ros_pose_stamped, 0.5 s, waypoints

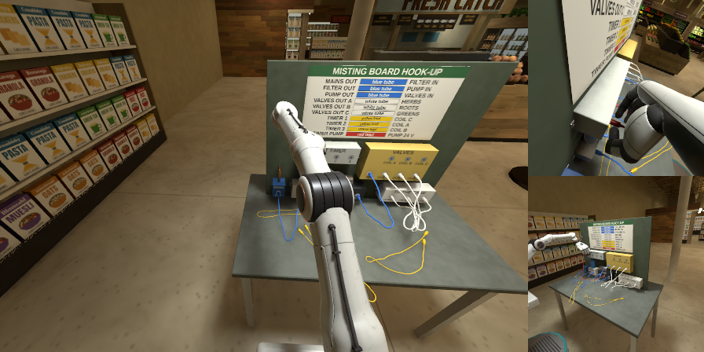R 835 -17 1098, 30 0 -95, -4 -100 -2, 11, tips 24 44 155, 25 90 157, 9 61 105, -14 57 94, -30 55 85. Base. Camera 30 160 1584, 80 3 -59, 4 -100 0
pose: {position: {x: 0.8354, y: -0.0171, z: 1.0984}, orientation: {x: -0.988, y: 0.022, z: -0.151, w: 0.004}}
gripper: {position: 0.0108}
thumb: {thumb_x: 0.0241, thumb_y: 0.0436, thumb_z: 0.1547}
index: {index_x: 0.0248, index_y: 0.0901, index_z: 0.1569}
middle: {middle_x: 0.0088, middle_y: 0.0614, middle_z: 0.1052}
ring: {ring_x: -0.0142, ring_y: 0.0573, ring_z: 0.0938}
little: {little_x: -0.0303, little_y: 0.0552, little_z: 0.0845}
base: {forward: 0.0000, left: 0.0000, turn_left: 0.000}

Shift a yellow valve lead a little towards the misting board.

pose: {position: {x: 0.8358, y: -0.0184, z: 1.0994}, orientation: {x: -0.988, y: 0.022, z: -0.151, w: 0.004}}
gripper: {position: 0.0110}
thumb: {thumb_x: 0.0235, thumb_y: 0.0431, thumb_z: 0.1547}
index: {index_x: 0.0248, index_y: 0.0899, index_z: 0.1566}
middle: {middle_x: 0.0087, middle_y: 0.0615, middle_z: 0.1055}
ring: {ring_x: -0.0143, ring_y: 0.0574, ring_z: 0.0937}
little: {little_x: -0.0299, little_y: 0.0552, little_z: 0.0847}
